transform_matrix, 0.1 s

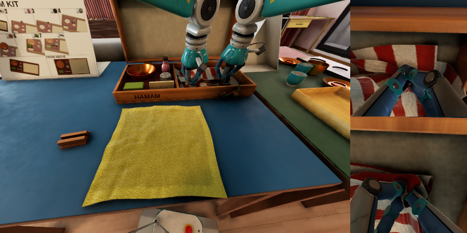R 615 -123 30, 13 4 -99, -86 50 -9, 3, tips 0 -10 119, -3 0 124, 0 6 123, -11 0 116. L 571 3 32, 15 -2 -99, -85 51 -14, 2, tips 0 3 123, 4 0 127, 0 -12 119, -10 0 116. Base. Head 8 45. Camera 158 11 253, 70 10 -71, 14 -99 0
right matrix: -0.492 -0.860 0.133 0.615 -0.864 0.501 0.043 -0.123 -0.104 -0.093 -0.990 0.030; gripper: 0.003; thumb: 0.000 -0.010 0.119; index: -0.003 0.000 0.124; middle: 0.000 0.006 0.123; ring: -0.011 0.000 0.116
left matrix: -0.513 -0.846 0.146 0.571 -0.857 0.515 -0.024 0.003 -0.054 -0.137 -0.989 0.032; gripper: 0.002; thumb: 0.000 0.003 0.123; index: 0.004 0.000 0.127; middle: 0.000 -0.012 0.119; ring: -0.010 0.000 0.116
base: 0.000 0.000 0.000
head: 0.140 0.784

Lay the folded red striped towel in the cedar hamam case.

right matrix: -0.499 -0.856 0.136 0.617 -0.862 0.507 0.029 -0.129 -0.094 -0.102 -0.990 0.028; gripper: 0.000; thumb: 0.000 0.014 0.100; index: -0.047 0.000 0.069; middle: 0.000 -0.034 0.076; ring: 0.018 0.000 0.093
left matrix: -0.507 -0.850 0.143 0.571 -0.860 0.510 -0.014 0.008 -0.061 -0.130 -0.990 0.030; gripper: 0.000; thumb: 0.000 -0.030 0.091; index: -0.048 0.000 0.068; middle: 0.000 0.021 0.089; ring: 0.016 0.000 0.094
